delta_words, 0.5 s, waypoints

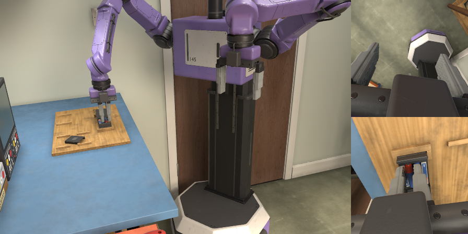R -290 471 1174, 0 100 0, -96 0 -29, 15. L 161 276 847, 0 100 0, -81 0 59, 94. Camera 526, -1 38 93, 100 4 0

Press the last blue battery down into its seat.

R left 11 up 4 near 2 L right 0 tipaway 0
